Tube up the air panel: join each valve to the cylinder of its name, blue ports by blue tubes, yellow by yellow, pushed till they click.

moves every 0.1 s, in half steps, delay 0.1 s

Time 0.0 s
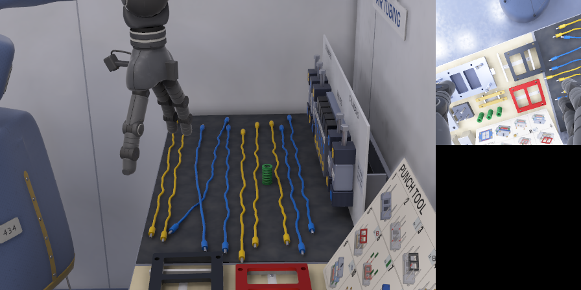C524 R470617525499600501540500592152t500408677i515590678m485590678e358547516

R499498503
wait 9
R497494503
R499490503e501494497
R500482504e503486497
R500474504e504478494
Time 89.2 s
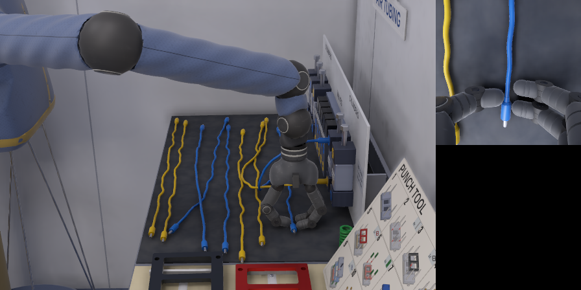C524 R539705600500600497600500501009t500483658i515515659m485514660e447578559

R496496502t500504500i500496501m500495500
R496494502t500504500i500495500m500500499
R499490503t500499500i500495500m500501499
R499482503i500495500
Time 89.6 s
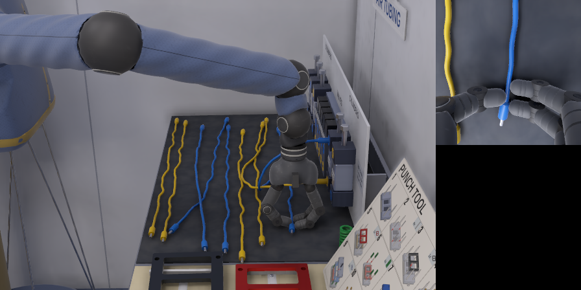C524 R539705600500600497600500501003t500486659i515511660m485512661e447578559

R499472503i500494500
R496464502i500494499e499484503
R496458502t500504499i500499499m500499500e500480504
R499458503t500506497i500498498m500497499e499486503
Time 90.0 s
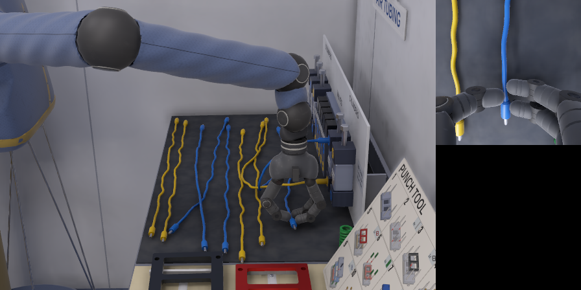C524 R539699600500600497600500501004t500483660i515506661m485513660e446574559

R499474503t500508496i500497497m500496498e502494504
R498490501t500506497
Ri500497498m500497499
Ri500496498
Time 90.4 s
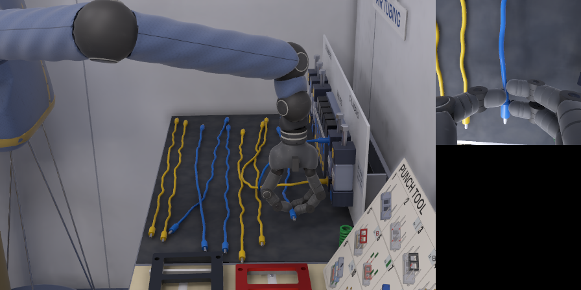C524 R539695600500600497600500501001t500486659i515507660m485512659e445572559

R497494503500498500500t500506497m500497499
R495488503500494500500
R495482503500488500500
R490476502500482500500m500496499
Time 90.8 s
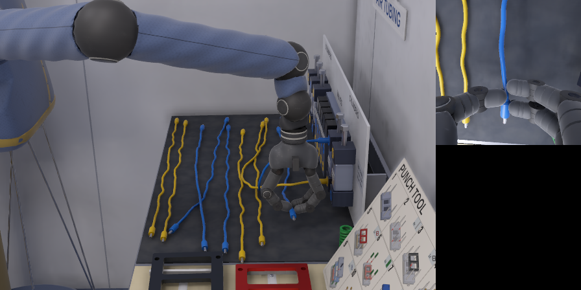C524 R539694600500600497600500503000t500486659i515507660m485511659e445572559

R488472503500476500500
R487470501500470500500
R487468501500466500500
R486468504500464500500t500504497i500496498m500498499e489478496
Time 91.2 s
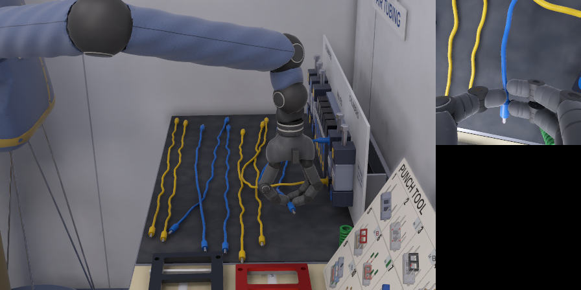C524 R537689600501600497598500521000t500486659i515507661m485511660e443568557

R486470504500464500500t500503498i500497498e494478501
R488470503498466501500
R488472503498466501500
R488472503500464500500
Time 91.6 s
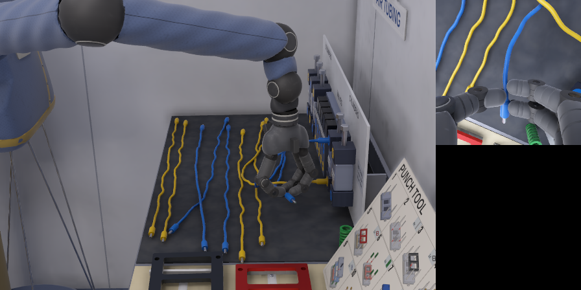C524 R534683600502600497587500549001t500486659i515507661m485511660e439562556

R486474504500464500500
R486472504500464500500
R486472504501466502500e494482501
R485474505501466502500e495480503
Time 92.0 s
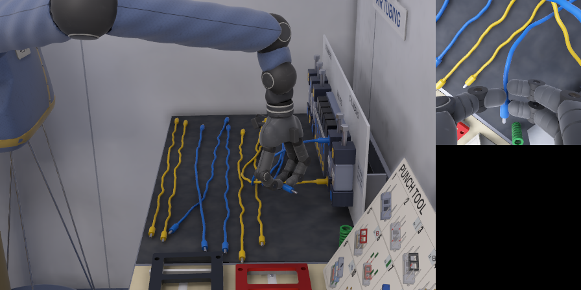C524 R532678601503600497573500569001t500486659i515507661m485511660e437559554

R485474507500464500500t500504498
R484476508498464501500
R483476510498466501500
R483480515500466500500
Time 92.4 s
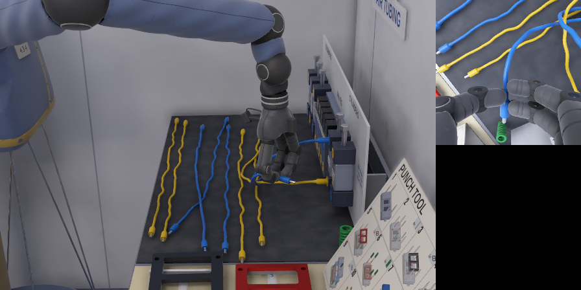C524 R529673602503600498549500587001t500486659i515507661m485511660e434553553

R482488517500464500500
R487502519500464500500e502496504
R494514520500466500500
R503522521500466500500
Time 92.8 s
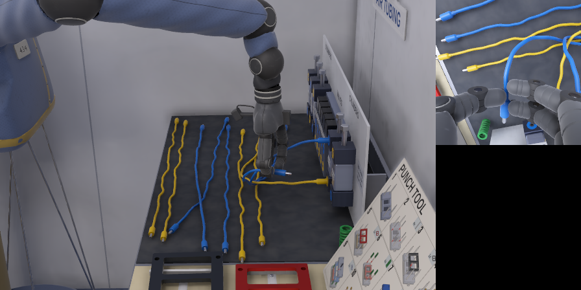C524 R526672605504600499527500596001t500486659i515507661m485511660e433552553

R511532519500466500500
R530548521500478500500
R546560523500490500500
R555554519e551554534
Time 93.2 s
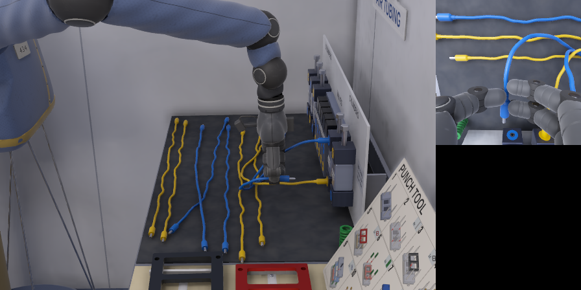C524 R529680609503600500505500600001t500486659i515507661m485511660e438555557

R557540513t500505497i500496498e545556530
R547526507
R539514504i500495498m500497499
R530504504t500506497
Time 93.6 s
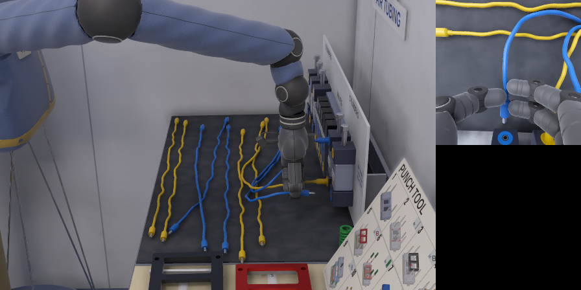C524 R542690611503600500503500600001t500486659i515507661m485511660e447564564

R521500503i500495497
R510500502t500506496
Ri500495497m500496498
hold
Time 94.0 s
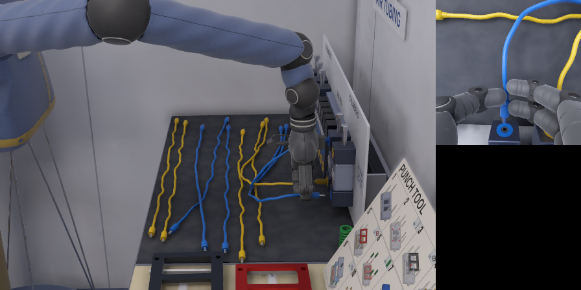C524 R547691612503600500504500600000t500486659i515507661m485511660e450566567

hold
R503492503499494498500t500505497i500496498m500498499
R510490502498492496500t500503498i500497498
R510492502499494498500
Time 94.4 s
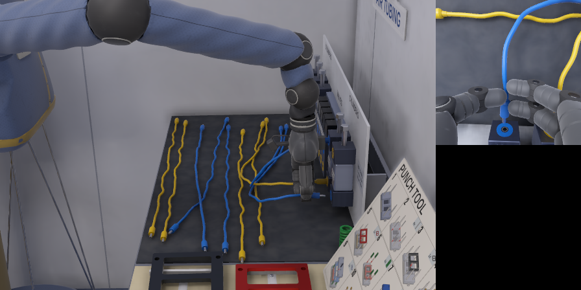C524 R547691612504600500502500600000t500486659i515507661m485511660e450566567

R507494501
R507498501
R505502502
R505504502
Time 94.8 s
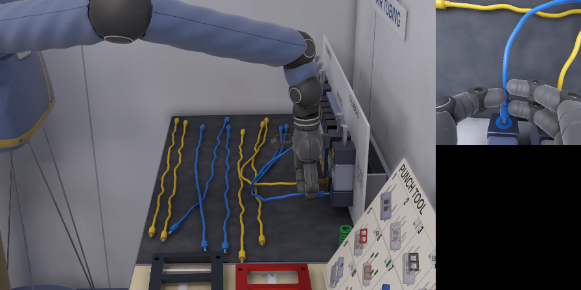C524 R550691611505600500499500600001t500486659i515507661m485511660e451565569

R503502503
R503500503
R505498502
hold
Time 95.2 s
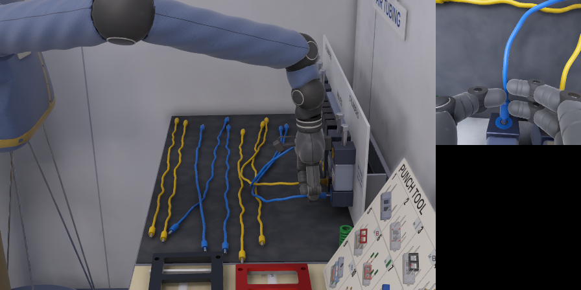C524 R551692612505600500499500600001t500486659i515507661m485511659e453567570

Rt500504498
Rt500505498i500496498
hold
R499496503t500505497
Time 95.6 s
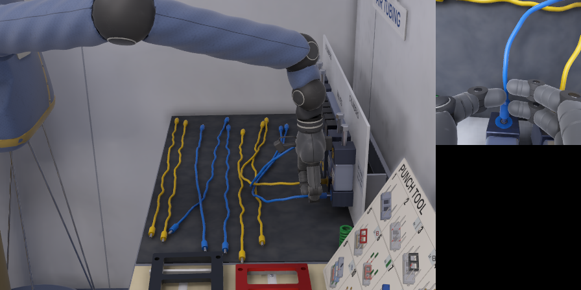C524 R551692612505600500499500600001t500486660i515507661m485511659e453567570

R494494501
R486492502t500506496i500495497m500497499
R479492503t500505497
R479494503t500503498i500497498m500498500
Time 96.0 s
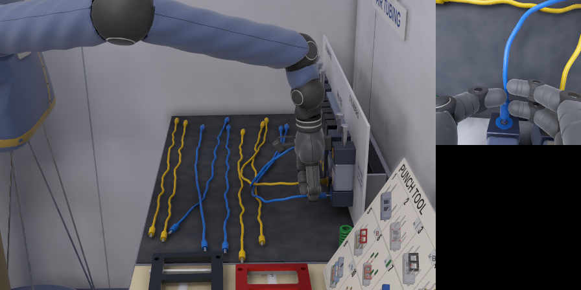C524 R550692612505600500499500600000t500486660i515507661m485511659e452566569

R486496502
R494498501
Rt500504498
hold
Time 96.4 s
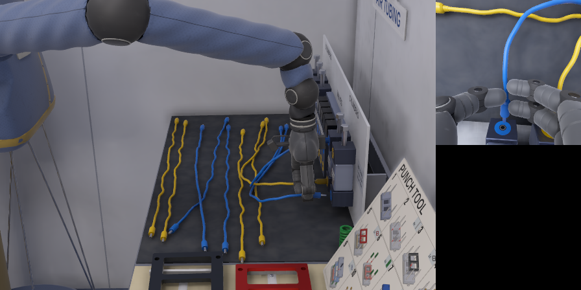C524 R548692612505600500499500600001t500486660i515507661m485511660e450566567

Ri500496498m500498499
R503492501e506500508
R507490501499502498500e507498510
R507490501
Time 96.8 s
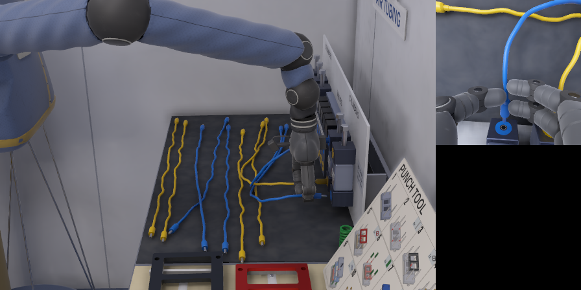C524 R549691611505600500500500600001t500486660i515507661m485511660e451565568

R505494502t500505497
R505498502
R505502502
R505504502
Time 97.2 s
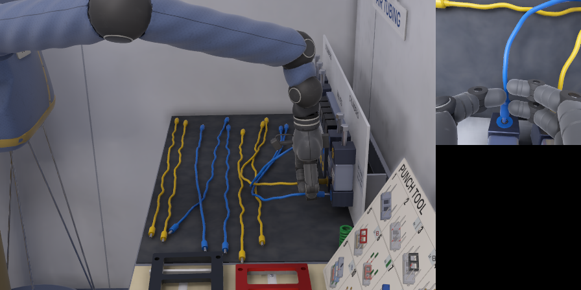C524 R550691611506600500500500600001t500486660i515507661m485511660e451565569

R505502502
R505502502
Rm500497499
R503498501i500495498
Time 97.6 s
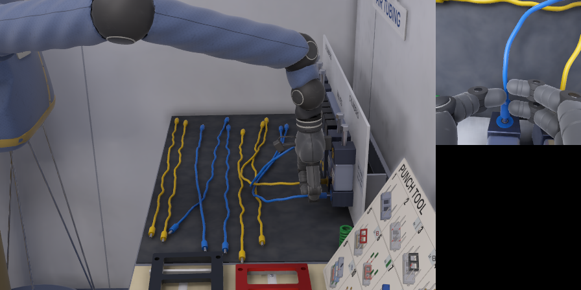C524 R551692611505600500500500600001t500486660i515507661m485511660e452566570

Rt500506496i500495497
Ri500494497m500496498
hold
Rt500508496m500495498
R506496499t500508495i500494496
